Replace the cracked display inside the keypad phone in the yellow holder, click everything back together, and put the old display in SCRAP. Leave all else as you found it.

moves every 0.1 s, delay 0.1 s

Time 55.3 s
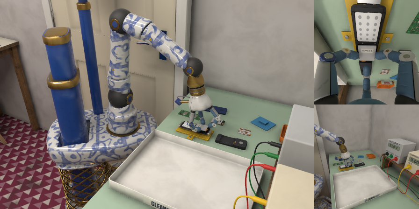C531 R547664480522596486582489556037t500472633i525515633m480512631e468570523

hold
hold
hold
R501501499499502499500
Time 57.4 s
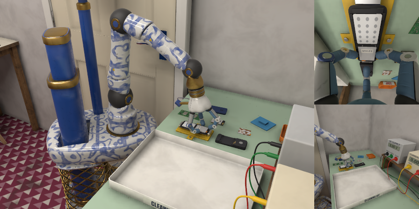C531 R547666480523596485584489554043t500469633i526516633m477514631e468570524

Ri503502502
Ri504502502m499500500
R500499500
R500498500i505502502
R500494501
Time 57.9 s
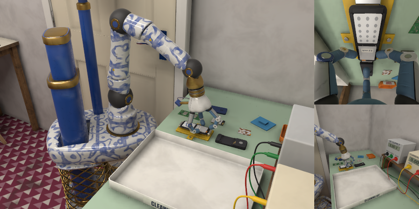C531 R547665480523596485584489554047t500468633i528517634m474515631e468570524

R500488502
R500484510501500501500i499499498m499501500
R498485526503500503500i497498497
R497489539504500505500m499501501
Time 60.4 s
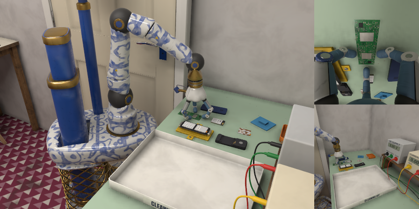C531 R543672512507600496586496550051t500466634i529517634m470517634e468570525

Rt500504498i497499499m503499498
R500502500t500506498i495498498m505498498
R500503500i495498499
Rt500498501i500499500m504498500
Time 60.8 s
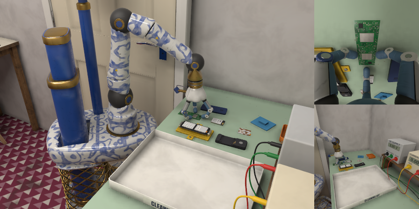C531 R543672512507600496586496550046t500469633i527516633m473516633e468570526

Rt500499501i498498499m501499499
Rt500501500i496497498m502498498
hold
Rt500502499i496497499m502499499
R500499500
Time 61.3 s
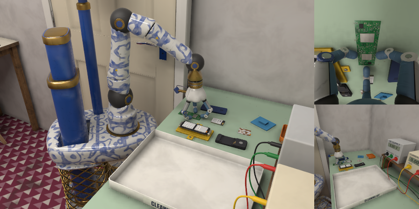C531 R543672512507600496586496550044t500469633i527516632m476514631e469570526

R500496500
R501490500
R501485500
R500482500
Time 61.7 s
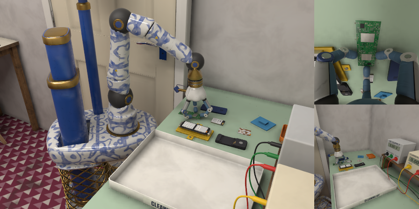C531 R543670512508600496586496550042t500468633i526517633m478513631e467570524

R500481500
R500488500i498495498
hold
R500499500
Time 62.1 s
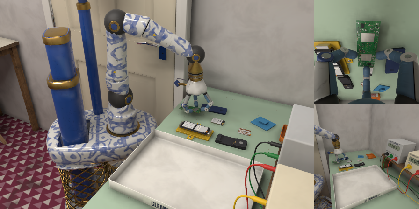C531 R543664512508600496586496550042t500468633i526517633m478513631e464570520

hold
R500498499
R500491498
R500484493500500501500
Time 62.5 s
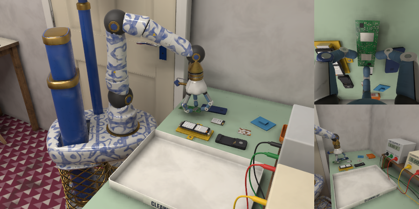C531 R543663512508600496586496550043t500468633i526516633m478513631e463570520

R501485478500499502500
R502490463500498503500
R503495455500498503500
R503499455500497503500e536503534
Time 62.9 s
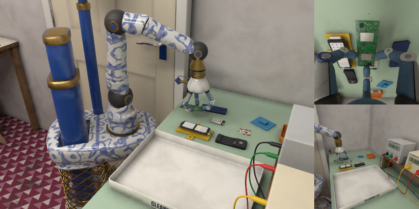C531 R544657503505600496586498552043t500468633i526516633m478513631e465570521

R503504456499497503500
R502508460499498503500
R501515473
R501518488499499500500
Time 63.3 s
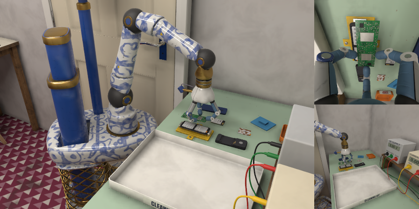C531 R545658487501600496584501554043t500468633i526516633m478513631e482573534

R500512497499499500500
hold
hold
hold
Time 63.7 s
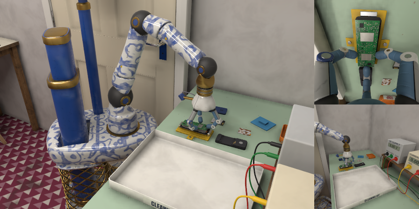C531 R545664481500600496583502555043t500468633i526516633m478513631e487574534

hold
R500501500501500499500
R500503500502501499500
R500504499502501499500
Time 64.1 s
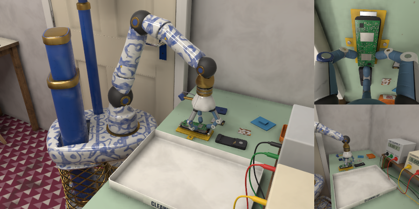C531 R545664481501600497583501555043t500468633i526516633m478513631e487574534

R500505500
R500504500
R500503500
R500502500
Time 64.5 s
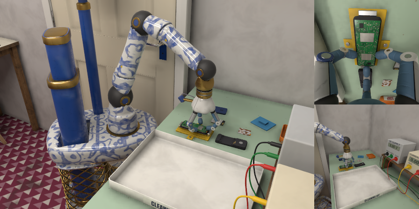C531 R545666481502600498584500555043t500468633i526516633m478513631e488575534

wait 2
Rt500501500i499498500
Rt500501500i500500501
Rt500499501i501501500m499501500
Ri502502501m498501500
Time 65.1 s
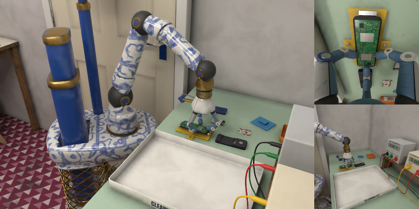C531 R545666481502600498584500555042t500468633i526515632m478513631e488575534

Rt500497503i503502502m497502500
Rt500498501i503501503m494503504
Rt500499501
Ri502500502m496502504
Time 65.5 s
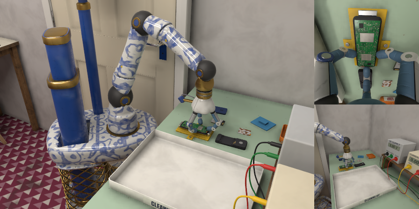C531 R545666481502600498584500555047t500466635i528517634m476514631e488575534

hold
Ri503501502
R500500500
hold
R500499500i504501502
R500498500
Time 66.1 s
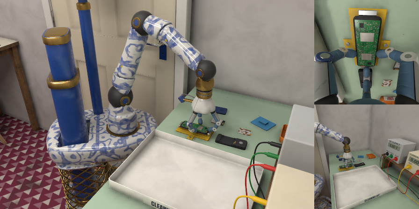C531 R545666481502600498584500555051t500466635i528517635m471517635e488575534

R500494500
R501488499i500500499
R508485495499500499500i499500499m499501500
R520484489498500496500i498500499
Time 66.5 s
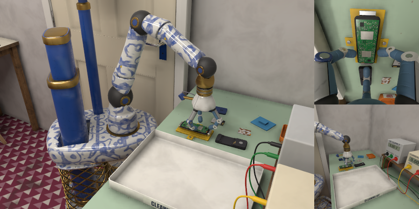C531 R546662481502600498584499555053t500466635i531518636m471517635e487574533

R532489483497501493500t500500501i499500500
R539497479496501490500e527511501
R542502477495501489500
R542503477494501489500
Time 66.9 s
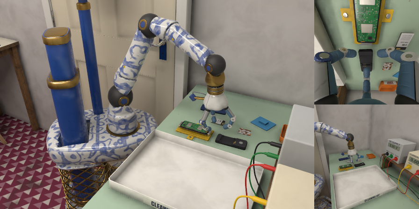C531 R560659474512599493584493554053t500466636i530518636m470518635e494577533

R537503479495501490500
R530503483496500492500
R520502489498500494500
R509501496499500497500
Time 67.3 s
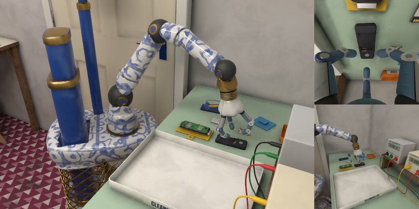C531 R575660465524596487583487554053t500466636i530518636m470518635e504582531

hold
R500499500
hold
R500502500t500496504i504502505m496502506
R499505501500498500500t500496505
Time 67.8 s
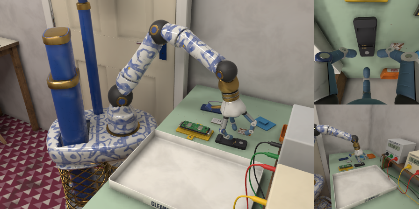C531 R576660465525596487583486554053t500466636i530518636m470518635e505583530

R499507501500496500500
R498508501
R499509501500498500500i500500501
R499508500500498499500
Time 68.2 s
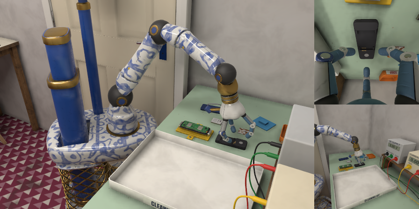C531 R576663465526596487581486557062t500462641i534520641m466520641e505583530

R499508500t500499500
R499508500
R501508500t500499500
R500507500
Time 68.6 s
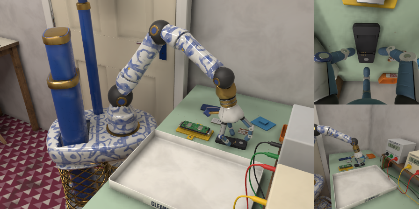C531 R575666465527596488580485558062t500461641i534520641m466520641e505583529

R500505500
hold
hold
R500502500t500503496i496497494m504498494
Rt500505494
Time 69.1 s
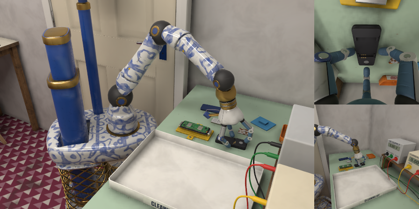C531 R575668465527596488580485558062t500461641i534520641m466520641e506583529

R500503500i496498494m504498494
R500502500i496498495m504498495
Rm503498497
Rt500501499i500499500
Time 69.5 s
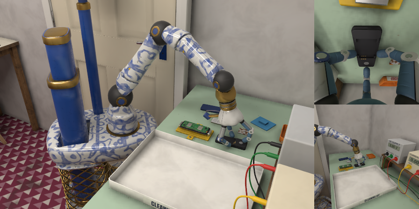C531 R575669465527596488580485558051t500466635i529517635m471517634e506584529

Rt500503497i501500501
Rt500504498i499499499
R500497500t500501502i495496497m504498498
R500494500t500503502i491494495m507496497e501501504
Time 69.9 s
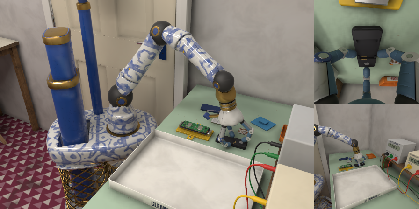C531 R575669465527596488580485558051t500466634i530518635m473516633e506584529

R500490500t500504501i491493496e500500504
R500487500t500507497m506496498e497498502
R500482500t500509495
R500480500t500508495i496493498m501499500
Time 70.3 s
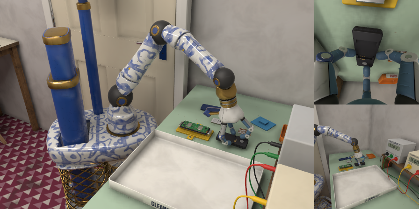C531 R575665465527596488580485558044t500464637i526518633m480512630e506583530

R500486500t500506497i498493499m499501501
Rt500505498i499492499m497502502
Rt500504498i499493498
Rt500504498i498494498m497502501
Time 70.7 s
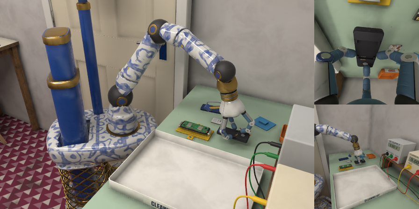C531 R575660465527596488580485558044t500465636i527519634m480512631e504582530

R499499501
R494493503499500500500i497495498
R486487507t500505498i496494497m501499499
R473489515498500500500t500507497i494493496m503498498
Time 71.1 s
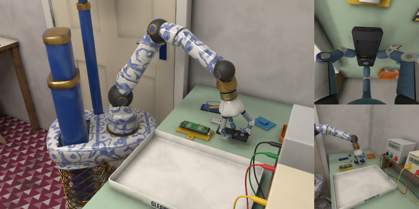C531 R574659466527596487580485558047t500465635i528518634m477513632e503581531

R463495521498500500500i493492496m504497498
R460497522498500499500t500507497i492491496
R461499521498501500500i493491496m502499500
R461502521t500506498i494491497m500500501e422489449
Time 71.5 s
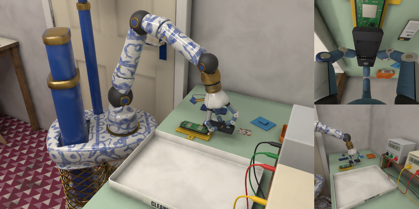C531 R563656472528595485580486559045t500465635i528518634m480511630e483573532

R464504520499500500500t500505498i496492497m498501501e425499438
R468503516498500499500t500504499i497494498m497502502e442506457
R477508513m496502501
R487512507t500504499i497495498m497502501
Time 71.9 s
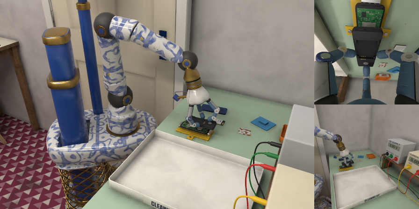C531 R545657481529594482580487559045t500465635i528518634m480511631e453571512

R495509503i498496498
Rt500504498i497495498
Rt500507497i494493497m503499499
Rt500507497i493493496m504498498
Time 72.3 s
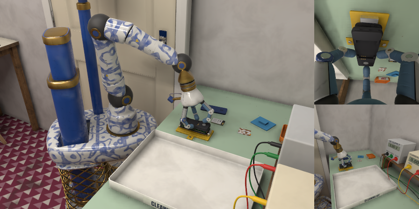C531 R542661483529594482580487559047t500465636i528518634m477513632e450572511

Rt500508497i492492496
R500502500499502499500t500507497i493492496
R500504500499503498500t500506498i495492497m500500501
R500505500t500505498i496492498m498501501
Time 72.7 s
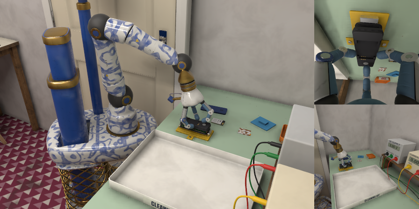C531 R542661483528594482580487559044t500465635i528519634m480512630e450572511

R500505500t500504498i497493498
R500505500i497494498m497501501
R500504500t500504499i497495498m498501501
hold
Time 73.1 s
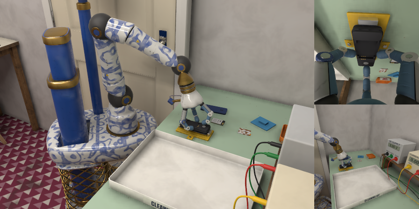C531 R542663483529594480581486557046t500465635i528518634m479512631e451572512

R500501500i496494498m501500500
Rt500505498
hold
Rt500503499i498496499
R500500500t500501500i499499500m499500500
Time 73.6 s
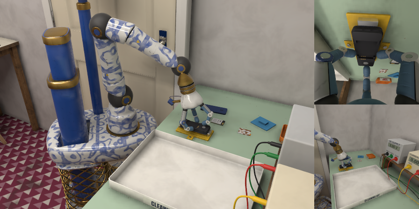C531 R542664483529594481581486557046t500465635i528518634m479513631e451572512

R500499500t500499501i501500501
R500498500t500498502i502501502m498501500
R500497500t500497503i502501503m497502500
R500494500t500496505i505503507m491506507
R503491502t500497505i505502507m489506510
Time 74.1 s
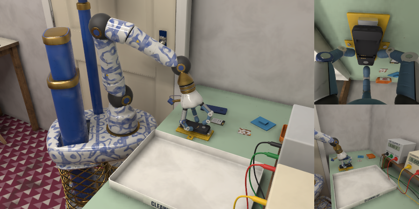C531 R542663483529594480581486557051t500462638i530519636m476514632e451572512

R512488507501500501500t500499503i503501505
R523489513502501502500i501499501
R536493520504501503500
R543498525505501504500
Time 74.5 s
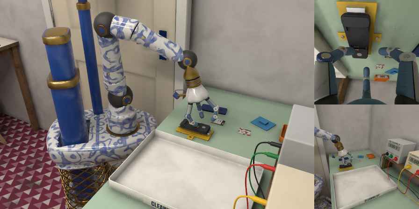C531 R549658487527595482582487556063t500460642i534520642m466519641e455571514

R546500527504501504500
R542504524504501503500
R530512517
R516516508502500500500
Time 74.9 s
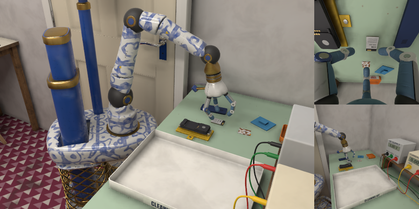C531 R567659498521597487584489554063t500460642i534520641m466519641e480572535

R505510503
hold
hold
hold
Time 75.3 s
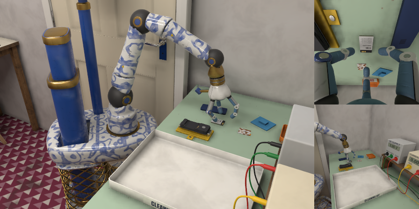C531 R569663499522597488584488554063t500460642i534520641m466519641e486575539

R500503500t500503497i497498496m503498496
R500505499t500505493i496498494m504498494
R500506499500501500500t500505494i496498494m504498494
R499506500i496498494m504498494
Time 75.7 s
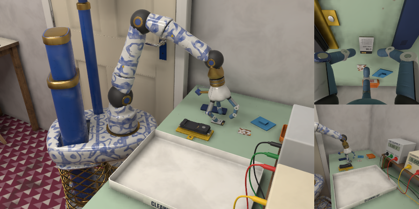C531 R569664499521597488584488554055t500464637i531518637m469517637e486575539

R499506500
R499506499t500501499m502499498
R500507499t500502498
R500507500t500503497
